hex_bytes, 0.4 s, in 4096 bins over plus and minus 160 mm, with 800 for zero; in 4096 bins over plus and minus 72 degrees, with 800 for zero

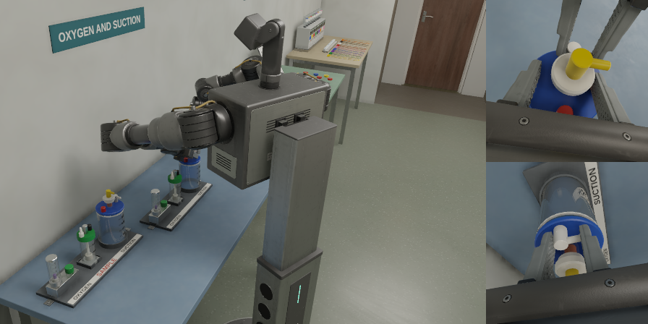R -173 863 1765, -11 97 -22, 90 0 -44, 31. L -194 871 1735, 28 59 76, 94 0 -35, 61. Base. Camera 1052, 3 46 89, 100 -6 0

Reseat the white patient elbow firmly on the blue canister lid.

7E97FB7C2800800800FFF7F0806805800800800725800800800
